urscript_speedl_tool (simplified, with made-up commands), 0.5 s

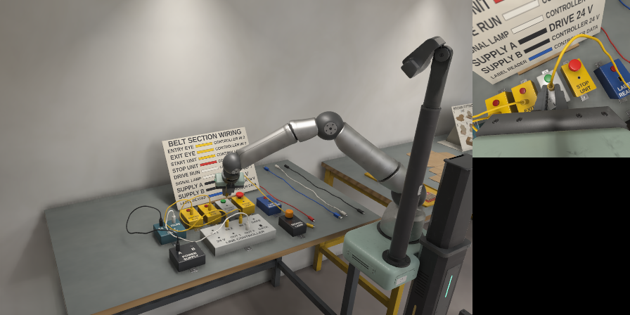R -13 774 1445, -9 83 55, 99 0 16, 13. Base. Camera 882, 1 39 92, 100 -3 0

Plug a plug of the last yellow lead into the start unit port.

speedl(in_tool([-0.016, 0.000, 0.023, 0.00, 0.00, 0.00]), a=5)
rq_move(240)
set_base([0.000, 0.000, 0.000])
